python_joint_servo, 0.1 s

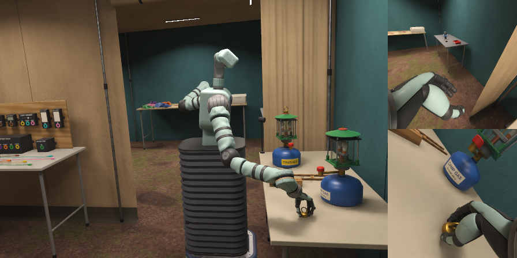R joints 13 37 27 61 85 -81 -42, 421 -550 13, 0 0 -100, 92 40 0, 22, tips 13 22 105, 18 56 105, 3 56 105. L joints -67 23 92 115 123 -86 74, -3 621 388, 65 -19 -74, -8 -98 19, 30, tips 13 -18 104, 18 -61 105, 3 -60 105. Torso joints 263. Base. Camera 198 -1804 638, -18 97 -18, 98 17 -7
right.servo_j([0.228, 0.650, 0.475, 1.058, 1.485, -1.407, -0.735])
right.gripper.move(0.022)
right.move_thumb(0.013, 0.022, 0.105)
right.move_index(0.018, 0.056, 0.105)
right.move_middle(0.003, 0.056, 0.105)
left.servo_j([-1.162, 0.408, 1.612, 2.012, 2.153, -1.497, 1.289])
left.gripper.move(0.030)
left.move_thumb(0.013, -0.018, 0.104)
left.move_index(0.018, -0.061, 0.105)
left.move_middle(0.003, -0.060, 0.105)
torso.move(0.263)
base.move(0.000, 0.000, 0.000)

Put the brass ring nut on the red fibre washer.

right.gripper.move(0.007)
right.move_thumb(0.014, 0.030, 0.103)
right.move_index(0.018, 0.052, 0.104)
right.move_middle(0.003, 0.055, 0.105)
left.move_index(0.018, -0.060, 0.105)
left.move_middle(0.003, -0.061, 0.105)
